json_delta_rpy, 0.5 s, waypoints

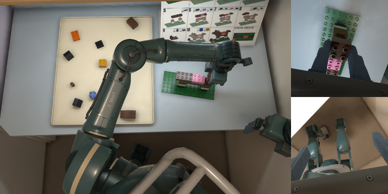R 316 -169 376, 0 0 -100, 0 -100 0, 110. L 517 8 132, 1 0 -100, -95 -30 0, 31. Base. Camera 112 84 1028, 24 12 -96, 45 -89 0

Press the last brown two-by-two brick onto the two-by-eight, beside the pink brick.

{"right": {"position": {"x": -0.1, "y": 0.0, "z": 0.4}, "rotation": {"roll": 0.1, "pitch": 0.1, "yaw": 0.0}}, "left": {"position": {"x": -0.2, "y": 2.4, "z": -10.8}, "rotation": {"roll": 0.0, "pitch": 0.0, "yaw": 0.1}, "grip": 0.18}, "base": {"forward": -0.3, "left": 0.1, "turn_left": 0.0}}
